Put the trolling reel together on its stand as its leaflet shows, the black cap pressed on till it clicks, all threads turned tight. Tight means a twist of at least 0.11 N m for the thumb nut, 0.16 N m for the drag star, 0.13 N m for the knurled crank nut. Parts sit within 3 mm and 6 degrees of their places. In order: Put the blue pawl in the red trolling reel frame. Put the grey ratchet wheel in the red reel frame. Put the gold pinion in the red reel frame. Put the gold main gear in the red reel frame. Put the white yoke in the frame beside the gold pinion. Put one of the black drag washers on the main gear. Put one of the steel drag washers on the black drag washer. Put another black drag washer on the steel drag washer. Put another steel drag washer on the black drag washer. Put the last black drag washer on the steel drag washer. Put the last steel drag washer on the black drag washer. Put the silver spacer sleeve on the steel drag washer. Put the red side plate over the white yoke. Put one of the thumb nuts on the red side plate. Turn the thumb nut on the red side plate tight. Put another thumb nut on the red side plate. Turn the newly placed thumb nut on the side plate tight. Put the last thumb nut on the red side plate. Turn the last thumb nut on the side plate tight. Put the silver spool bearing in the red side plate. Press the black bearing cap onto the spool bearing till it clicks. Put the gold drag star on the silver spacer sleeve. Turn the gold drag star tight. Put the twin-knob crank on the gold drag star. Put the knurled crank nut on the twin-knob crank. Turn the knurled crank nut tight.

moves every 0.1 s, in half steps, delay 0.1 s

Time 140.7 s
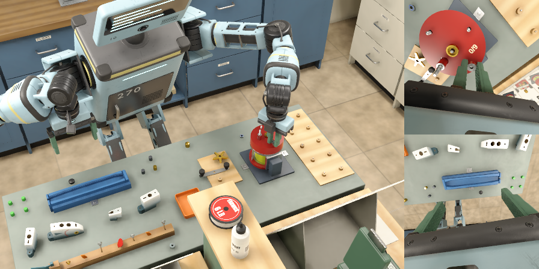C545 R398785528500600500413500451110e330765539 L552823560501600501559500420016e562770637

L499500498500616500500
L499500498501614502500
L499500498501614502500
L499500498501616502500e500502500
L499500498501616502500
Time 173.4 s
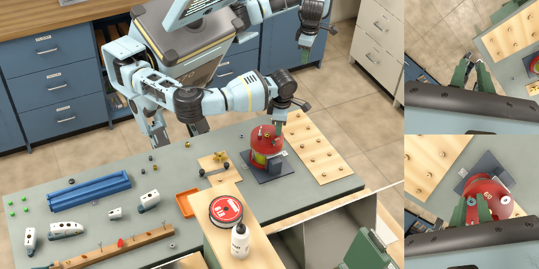C545 R560822575501600500474500403017e484773556 L591802647502600501458502409023e608770720

R500500500500608500500
R500500500501614502500e498482504
R500500500503616500500
R499500498500614500500
R499500498500614500500
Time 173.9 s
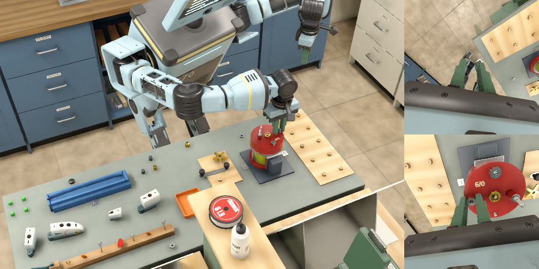C545 R560822575501600500403501476017e484769557 L591802647502600501458502409023e608770720

R499500498502616499500
R499500498500616500500
R499500498500614500500
R499500498500614500500e500482503
R499500498500614500500
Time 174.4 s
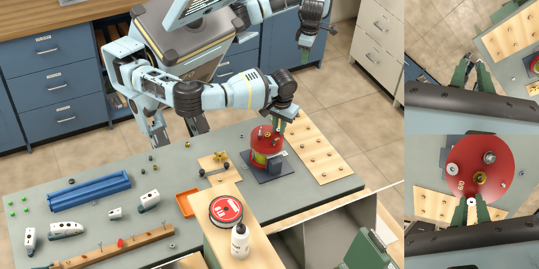C545 R560822575501600500435501576017e484766558 L591802647502600501458502409023e608770720

R499500498500614500500
R497500500500614500500
R497500500500616500500e498478507
R497500500500616500500
R497500500501614502500
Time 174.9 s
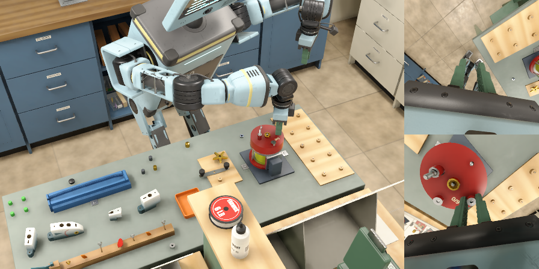C545 R560822575501600499539500592017e484762559 L591802647502600501458502409023e608770720

R497500500501614502500
R497500500500614500500
R497500500500616500500
R497500500500616500500e500476513
R497500500501614502500
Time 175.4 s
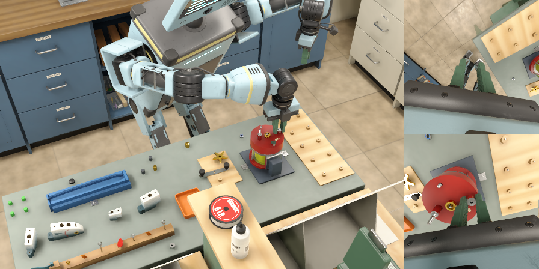C545 R560822575501600499600499507017e484757562 L591802647502600501458502409023e608770720

R497502500501614502500
R497502500500614500500
R496502501500614500500
R496502501500608500500
R496502501501566502500
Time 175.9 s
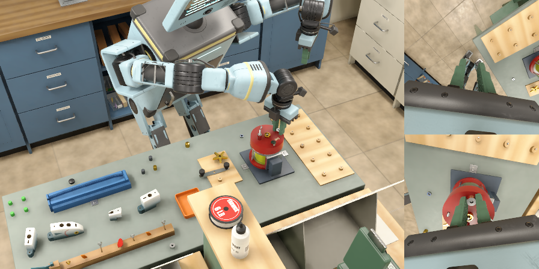C545 R560822575501600500554499416017e485752565 L591802647502600501458502409023e608770720

R496502501501522502500
hold
hold
R500500500500500500500
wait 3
R497500500498452501510
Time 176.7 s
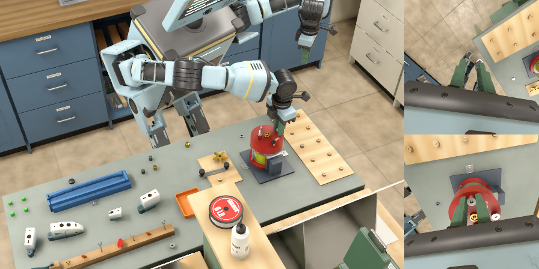C545 R560822575501600500545499410017e485751566 L591802647502600501458502409023e608770720

R498500501498404501506
R498500501500388500500
R500500500500386500500
R502502499500386500500
R502500499500386500500
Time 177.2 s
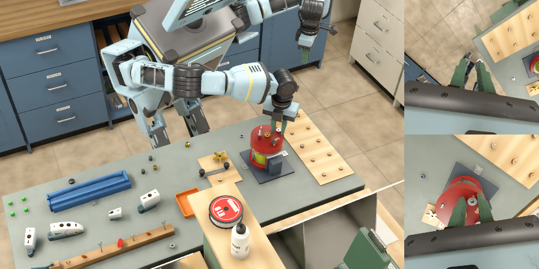C545 R560822575501600500598499480023e484757562 L591802647502600501458502409023e608770720

R500500500498386501500
R500500500499386498500
R500500500499384498500
R500500500500386500500
R500500500500386500500e499508496
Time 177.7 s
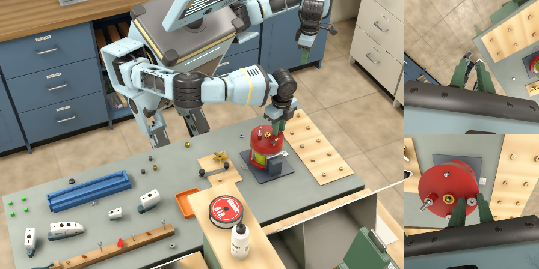C545 R560822575501600499562500578023e484763559 L591802647502600501458502409023e608770720

R502500499500386500500
R502500499499386498500
R500502500499384498500
R500500500498384501500
R501500502498386501500
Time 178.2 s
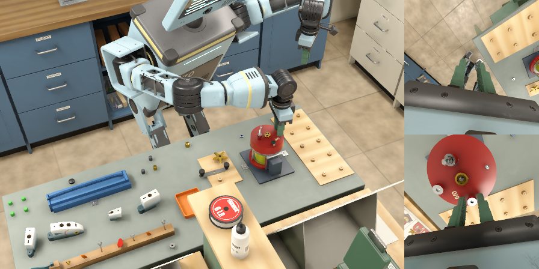C545 R560822574502600500458501591023e484766558 L591802647502600501458502409023e608770720

R501500502500386500500
R500500500500386500500
R500500500499386498500
R500500500500384500500
R500498500498384501500
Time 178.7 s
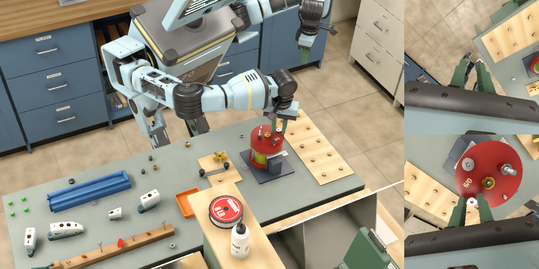C545 R560822575502600500400502504023e484770557 L591802647502600501458502409023e608770720

R500500500497386500500
R500502500500386500500
R500500500500384500500
R500498500498386501500
R500500500497396500477
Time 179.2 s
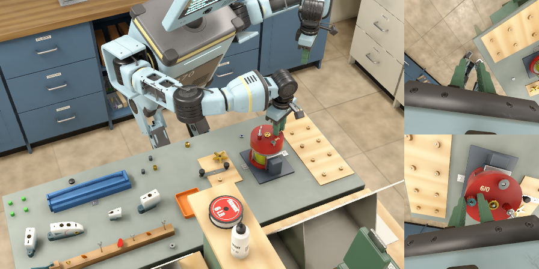C545 R560822575501600501442501418023e484773556 L591802647502600501458502409023e608770720

R500502500500472500500e500496500
R500500500500564500500
R500500500500608500500
R500500500502614499500
R500500500502614499500
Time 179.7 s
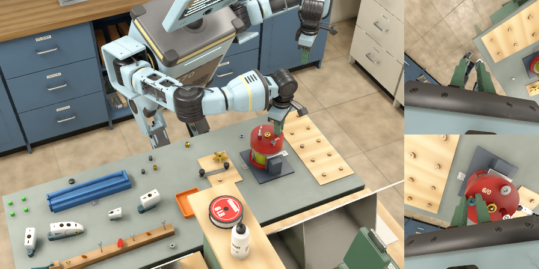C545 R560822575501600500432501427017e484772557 L591802647502600501458502409023e608770720

R500500500503616500500e500484503
R500500500503616500500
R500500500502616499500
R500500500502614499500
R501502502502614499500
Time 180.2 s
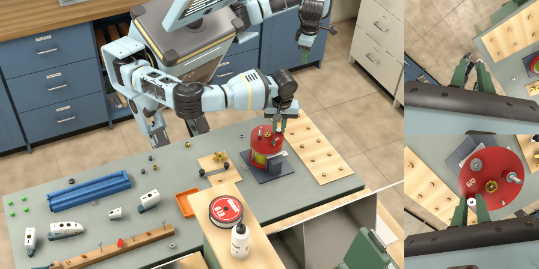C545 R560822575501600500404501528017e484768557 L591802647502600501458502409023e608770720

R501502502500614500500
R501502502500614500500
R500502500500616500500e500484503
R500502500502614499500
R500502500502614499500
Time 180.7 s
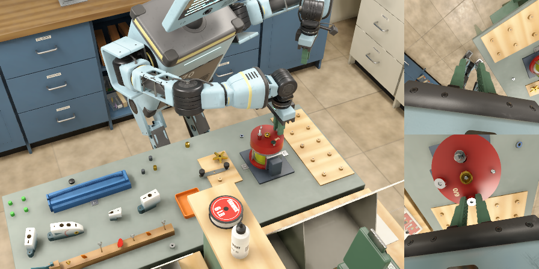C545 R560822575501600500482501598017e484765558 L591802647502600501458502409023e608770720

R502502499500616500500e502482509
R502502499500616500500
R502502499500610500500
R502502499500584500500
R500502500500556500500
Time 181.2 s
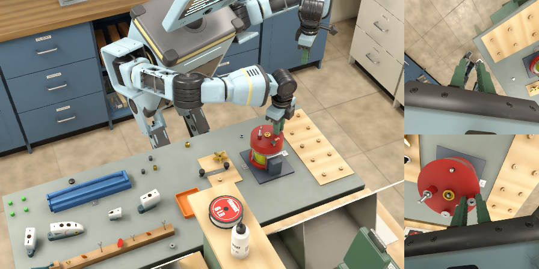C545 R560822575501600499576500565017e484761560 L591802648502600501458502409023e608770720

R500502500500542500500
R499502498500538500500
R499502498500538500500
R499502498500542500500
R499502498502566499500e501484507
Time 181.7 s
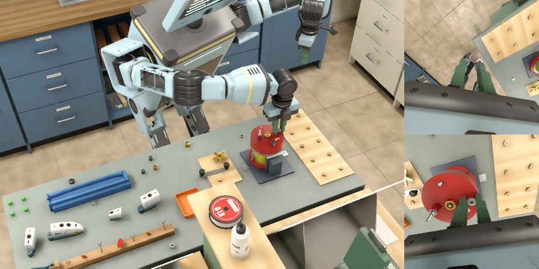C545 R560822575501600499596499529017e484759561 L591802647502600501458502409023e608770720

R499502498503596500500
R499502498501612502500
R499502498501616502500
R497504500501614502500
R497504500500608503500
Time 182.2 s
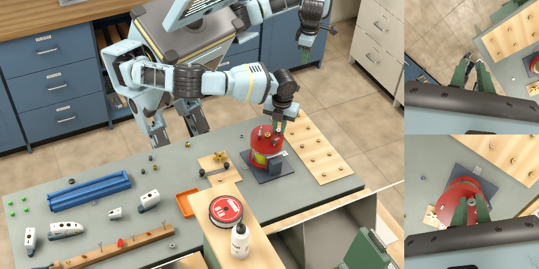C545 R560822575501600500578499438017e484754564 L591802647502600501458502409023e608770720

R497504500500570503500
R497504500498526501500
hold
hold
R500500500500500500500
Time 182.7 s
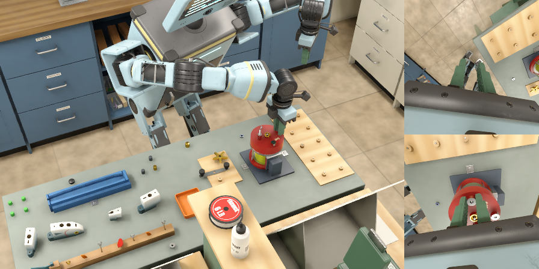C545 R560822575501600500545499411017e485752565 L591802647502600501458502409023e608770720

hold
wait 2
R497502500500454500510
R497502500500408500506
R499502498498392501500
R502500499498388501500
